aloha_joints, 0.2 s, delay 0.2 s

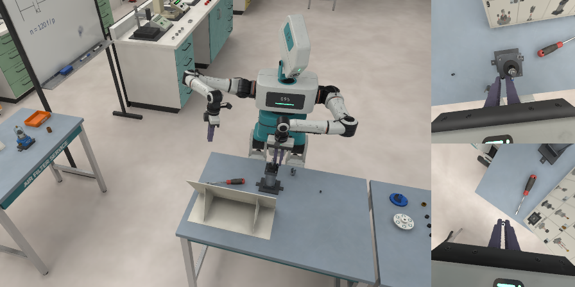R joints 142 71 -124 118 -77 100 -72, 375 -373 261, 6 -12 -99, 92 40 0, 9. L joints 94 14 -89 99 -85 92 81, 398 -2 163, 0 0 -100, -8 -100 0, 14. Torso joints 364. Base. Camera 1636 -54 1348, -74 -17 -65, -20 98 -3
[1.649, 0.237, -1.552, 1.726, -1.488, 1.599, 1.416, 0.11, 2.472, 1.242, -2.157, 2.052, -1.340, 1.740, -1.251, 0.07, 0.364, 0.000, 0.000, 0.000]

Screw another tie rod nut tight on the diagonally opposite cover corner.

[1.640, 0.245, -1.542, 1.729, -1.496, 1.609, 1.075, 0.00, 2.472, 1.243, -2.157, 2.052, -1.340, 1.740, -1.250, 0.00, 0.364, 0.000, 0.000, 0.000]
